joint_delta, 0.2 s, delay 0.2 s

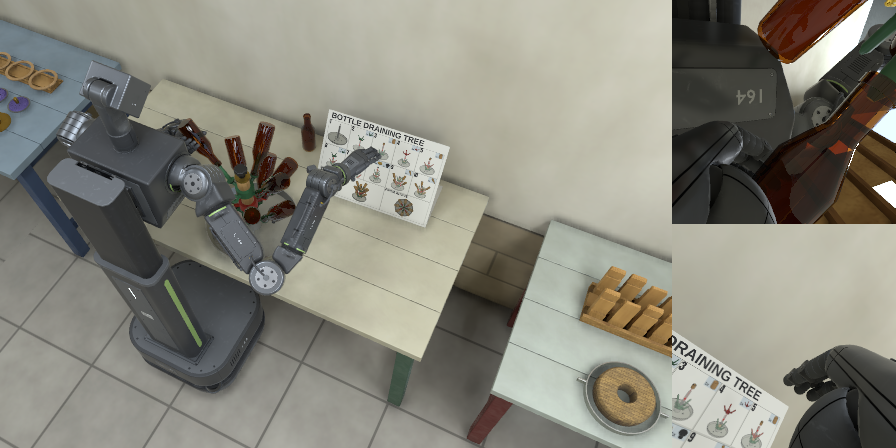R joints -47 50 67 127 53 -48 20, 389 -539 339, 52 -17 -84, 80 -26 55, 81, tips 12 -10 103, 17 88 105, 4 89 105, -10 90 103, -24 88 86. L joints 18 27 -52 120 -27 62 -23, 252 -59 359, 12 -74 66, 99 9 -7, 39, tips 13 -13 104, 17 -64 105, 3 -65 105, -10 -67 102, -23 -67 92. Torso joints 707. Base. Camera -628 -969 1727, 48 25 -84, 44 -90 -1

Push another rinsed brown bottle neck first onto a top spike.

Rt500500500i500501500m500500500l500500500 L490465472442476524465485t501465488i500519495m501510497r500505499l501503500 B500500500
